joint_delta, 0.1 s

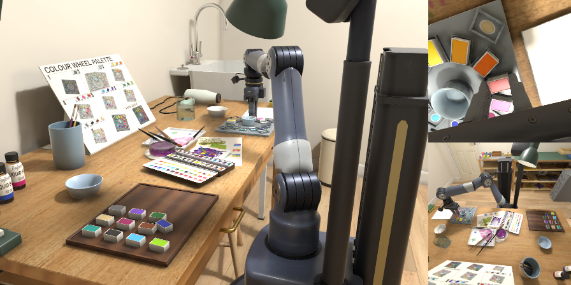R joints 61 30 58 0 91 -61, 301 -431 30, 0 -1 -100, 0 -100 1, 29. Torso joints 128. Base. Camera -57 970 402, 33 -89 -32, -94 -35 -1

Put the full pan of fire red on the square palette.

R500501499500500500515 B500500500
